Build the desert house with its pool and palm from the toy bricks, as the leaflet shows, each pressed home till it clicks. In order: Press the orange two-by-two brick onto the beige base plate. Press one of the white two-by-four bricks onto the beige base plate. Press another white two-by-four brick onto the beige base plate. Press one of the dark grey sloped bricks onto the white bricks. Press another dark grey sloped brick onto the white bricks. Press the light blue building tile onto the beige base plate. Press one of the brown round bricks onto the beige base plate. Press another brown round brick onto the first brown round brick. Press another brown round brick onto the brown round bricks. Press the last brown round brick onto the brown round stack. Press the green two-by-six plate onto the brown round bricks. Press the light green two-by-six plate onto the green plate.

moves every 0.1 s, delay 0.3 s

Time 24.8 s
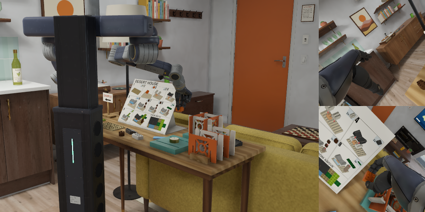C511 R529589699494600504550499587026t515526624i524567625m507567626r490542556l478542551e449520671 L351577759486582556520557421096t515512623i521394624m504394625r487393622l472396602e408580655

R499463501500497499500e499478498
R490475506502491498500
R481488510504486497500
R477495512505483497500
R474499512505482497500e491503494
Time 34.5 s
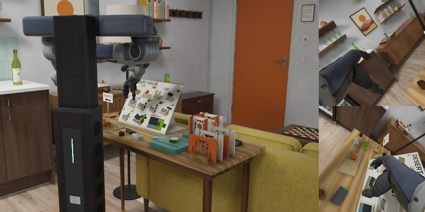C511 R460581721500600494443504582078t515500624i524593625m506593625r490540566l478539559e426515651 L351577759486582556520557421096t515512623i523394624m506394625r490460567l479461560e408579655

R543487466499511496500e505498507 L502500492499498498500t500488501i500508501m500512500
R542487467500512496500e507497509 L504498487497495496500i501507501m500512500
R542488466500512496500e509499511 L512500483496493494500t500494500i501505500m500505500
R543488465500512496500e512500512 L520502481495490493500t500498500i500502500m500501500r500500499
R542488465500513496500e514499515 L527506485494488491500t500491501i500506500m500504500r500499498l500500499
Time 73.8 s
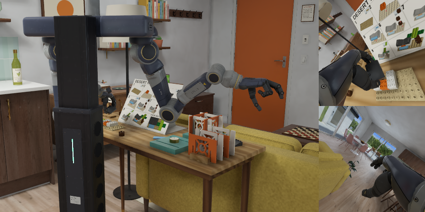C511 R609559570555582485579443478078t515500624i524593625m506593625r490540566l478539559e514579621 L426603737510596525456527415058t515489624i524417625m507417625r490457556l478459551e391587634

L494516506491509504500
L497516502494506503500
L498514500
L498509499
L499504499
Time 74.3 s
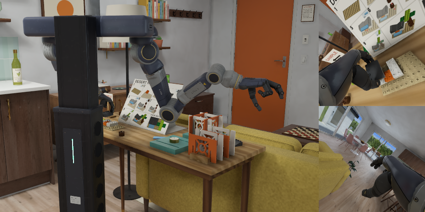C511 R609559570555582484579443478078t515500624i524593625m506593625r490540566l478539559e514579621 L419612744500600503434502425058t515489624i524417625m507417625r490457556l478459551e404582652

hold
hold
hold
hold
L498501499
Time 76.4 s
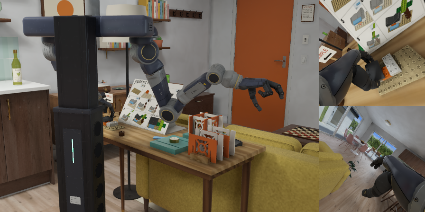C511 R609559569555582485579443478078t515500624i524593625m506593625r490540566l478539559e514579621 L419619745499600501433500426058t515490624i524418625m507418624r490457556l478459551e404582652

hold
Lt502474496i499512499m499512498
L498502499t500491500i500504500m500504500
L498501499t500501500i500499500m500499500
L498501499t500502500i500498500m500498500
Lt500503500i500497500m500497500
L498500498t500504500i500496500m500496500
Lt500507500i500493500m500492500r500502504l500500503
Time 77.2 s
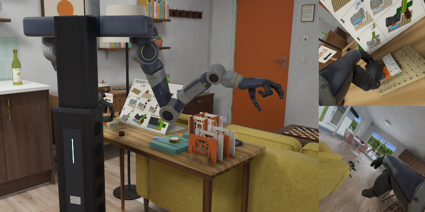C511 R609559570555582484579443478078t515500624i524593625m506593625r490540566l478539559e514579621 L419619745499600501433500426061t515492624i524417625m507416625r490457556l478459551e404582652

L499498499t500504500i500495500m500494500r500501504l500501503
L499497500t500501500m500498500r500502507l501502506
L499489500l500501503
L499482500t500495500i499505500m499505500r500501506l501501505
L500485499502500502500t500487500i499513500m499512500
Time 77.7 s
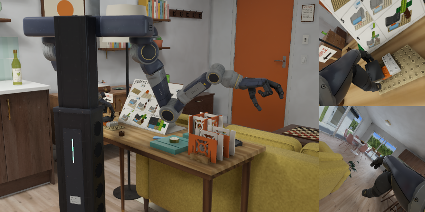C511 R609559570555582485579443478078t515500624i524593625m506593625r490540566l478539559e514579621 L419619744499600500433499426075t515499624i524409625m507408625r490459559l478459554e403582652

L500492498504500504500t500487500m500512500
L501496497506500506500t500488500i500512500m500512500l500500501
L502498497507501507500t500490500i500505500m500510500
L501500497508501508500t500498500i500505500m500504500
L501501497508500509500t500498500i500504500m500503500
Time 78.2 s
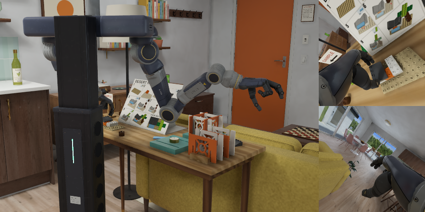C511 R609559570555582484579443478078t515500624i524593625m506593625r490540566l478539559e514579621 L419613744495600504433500426051t515486624i523421625m506420625r490460566l479461559e404582651

L501502497508500508500t500501500i500501500m500500501
L501501498507501507500t501493499i500502499m500503499r500500499l500500499
L501501498505501505500t500497500i500501500m500501500r500500499l501500500
L501502498503500503500t500495500i500503500m500502500l500500499
L499504499502500502500t501491498i500506499m500505499r500500497l500499498
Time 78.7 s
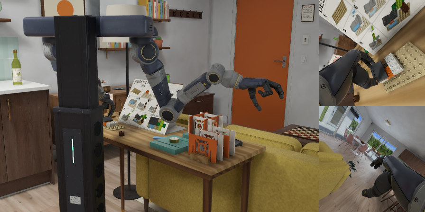C511 R609559570555582484579443478078t515500624i524593625m506593625r490540566l478539559e514579621 L420613743481597518433500426038t515481624i523428625m506428625r490460566l479461560e400585644

L499505499t500501500i500499500m500500501r500500501l500500501
L499506499m500498501r500500501l500500501
L499507499m500497501
L499510499m500496501
L498513499m501494502
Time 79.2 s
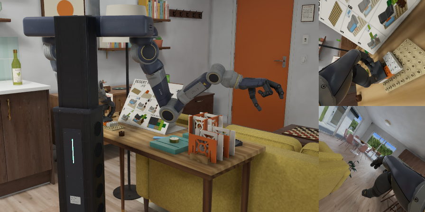C511 R609559570555582484579443478078t515500624i524593625m506593625r490540566l478539559e514579621 L420615743475594523432500427027t515474623i523431625m506432624r490460565l479461559e398585641

L497515500m501493502
L496518500t503500501
L496520500
L495523500m500498501
L494523501t505494500i500501500m500501500r500500499l500500499
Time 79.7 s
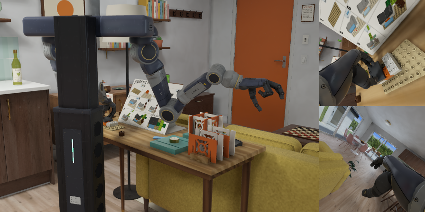C511 R609559569555582485579443478078t515500624i524593625m506593625r490540566l478539559e514579621 L421616743475594525432501427034t512478624i523429625m506429625r490460566l479461559e397585641

Lt506490499i500503500m500504499r500500497l501500497
L493517501
L492510502r500500497l501499497e501500498
L493502502r500500497l501500498
L494494501t504495500r500500497l500500498
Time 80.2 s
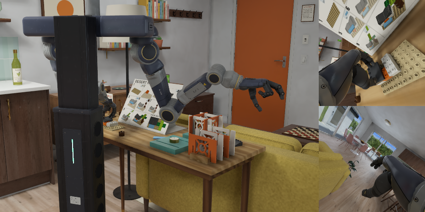C511 R609559568555582485579443478078t515500624i524593625m506593625r490540566l478539559e514579621 L421617743474594524432501426034t508478623i523429625m506431624r490460564l479461557e397585641

L496485500t501501501i500501500m500499501r500500497l500500498
L499480498t500508502i501497501m500496502r499499504l500500504
L500487498t500507501
hold
Li500499500m500499500r500500502l500500502
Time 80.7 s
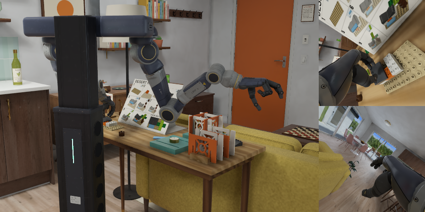C511 R609559570555582484579442478078t515500624i524593625m506593625r490540566l478539559e514579621 L420613744475594523432500427025t515471623i523432625m506432624r490460560l479460554e399585642

L498500500
hold
hold
R498499504499497501500 L499492499
R497500511497494503500 L499483499
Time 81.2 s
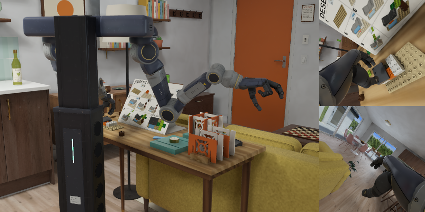C511 R609559570555582484579443478078t515500624i524593625m506593625r490540566l478539559e514579621 L420611743475594523432500427034t515477624i524429626m506428626r490460566l479461559e400585642

R496501517495491504500 L499475500501499499500
R495502522493487504500 L498471500502498498500t500504501i500496500m500496500
R494503525493485504500 L492470499505496494500t500506501i500494500m500494500
R494505526493484504500 L485473497509494490500t500506500
R494507526494483503500 L476478494510492488500
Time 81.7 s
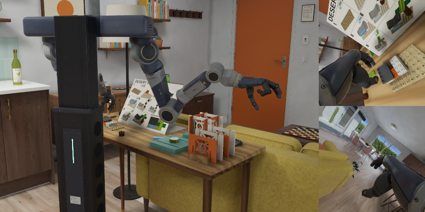C511 R608559576553583485583445490078t515500624i524593625m506593625r490540566l478539559e513580620 L420603743476594524433501426034t515477624i524429626m506428626r490460566l479461559e401584644

R494508527494482502500 L471483492510491488500
R494510527494482501500 L467487491510490488500
R494511526494482500500 L465490491510490489500
R494512525495482499500 L463491490510490489500
R494512525495483498500 L461492489509489490500
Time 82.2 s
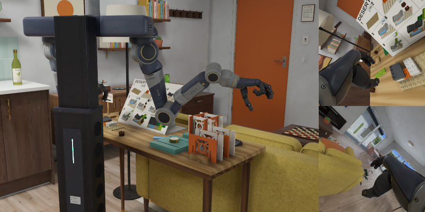C511 R606563591552585491584451524078t515500624i524593625m506593625r490540566l478539559e509582618 L410590741489592537446526420047t515484624i524423626m506422626r490460566l479461559e394586638

R494514525494483498500 L458493487508488491500
R495514525494482499500 L456494487508487491500
R495515525494482499500 L453495487507486493500
R495516524494483498500 L452497486506484495500
R495517523494483498500 L452497486504483496500
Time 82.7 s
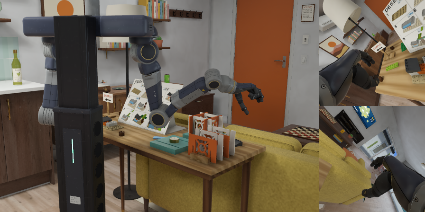C511 R603571605556583499569454555078t515500624i524593625m506593625r490540566l478539559e503584615 L389585736497586551470548417047t515484624i524423626m506422626r490460566l479461559e375586621

R495517523493483499500 L451498486502483497500
R496517523492483500500 L451498486500483499500
R496518523492483501500 L452499487499483500500e508499494
R496518521492484502500 L452500487498482499500
R496518521492484503500 L452501487497482499500
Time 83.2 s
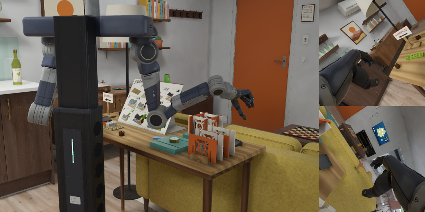C511 R600580619557582507546462580078t515500624i524593625m506593625r490540566l478539559e500585614 L362583729488582556501556417047t515484624i524423626m506422626r490460566l479461559e370581606

R496518520492484504500 L452501488497482499500
R497518519492484504500 L452502488497483499500
R497518518491484505500 L452503487497483498500
R498518517491485507500 L451504487497483496500
R498517516492485508500 L451505487498483495500
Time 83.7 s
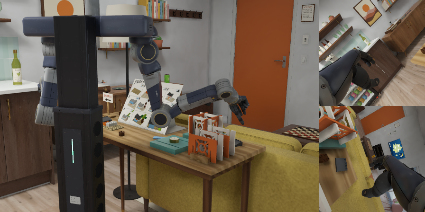C511 R598590631550586510520477595078t515500624i524593625m506593625r490540566l478539559e504584615 L336584722473585546529552420047t515484624i524423626m506422626r490460566l479461559e376582607

R498517515493485508500 L453508487500484494500
R498517514493486509500 L462513489501486495500
R498517513493487510500 L474516492501490496500
R499517512493486510500 L486515495500495498500
R499517512494486510500 L495512498
